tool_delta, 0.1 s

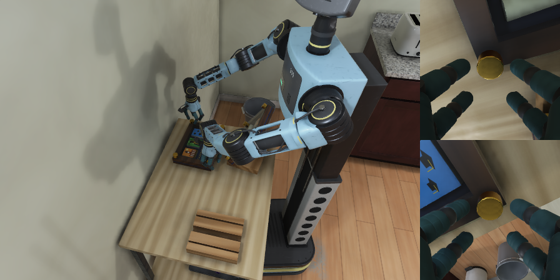R -109 1025 1130, 3 100 4, -71 0 71, 36, tips 18 -26 131, 19 26 131, -19 25 131, -19 -26 131. L -11 1025 815, 5 100 -3, 57 0 82, 36, tips 19 26 131, 19 -26 131, -19 -25 131, -19 25 131. Base. Camera 1089, -2 73 68, 100 2 0

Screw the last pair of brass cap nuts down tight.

R504512500496500417501i500500500m500500500r500499500 L504512500496500417501t500500500i500499500m500500500r500500500 B500500500
